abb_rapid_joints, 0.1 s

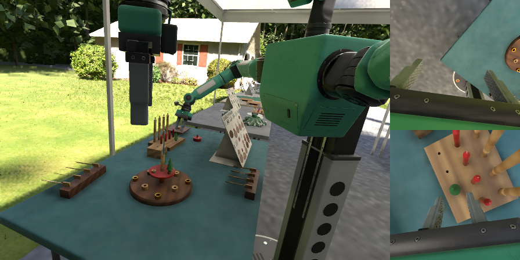R joints 80 93 -116 90 120 -39 -66, 433 -628 105, 32 29 -90, 67 -74 0, 40. L joints 113 58 -101 96 103 -97 38, 588 368 451, 0 0 -100, 0 -100 0, 110. Torso joints 700. Base. Camera 564 685 515, -17 -94 -30, -98 15 8
T_ROB_R: MoveAbsJ [80.3,92.8,-116.3,89.9,119.7,-39.2,-65.9], vmax, fine, tool0;
T_ROB_R: g_MoveTo 40.1;
T_ROB_L: MoveAbsJ [113.5,57.7,-101.4,95.7,103.2,-97.3,37.7], vmax, fine, tool0;
T_ROB_L: g_MoveTo 110.0;
Set_torso [700.3];
Set_base [0.0,0.0,0.0];

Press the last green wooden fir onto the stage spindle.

T_ROB_R: MoveAbsJ [78.7,90.4,-117.4,88.9,120.5,-36.5,-65.8], vmax, fine, tool0;
T_ROB_L: MoveAbsJ [113.4,57.6,-101.4,95.7,103.2,-97.3,37.7], vmax, fine, tool0;
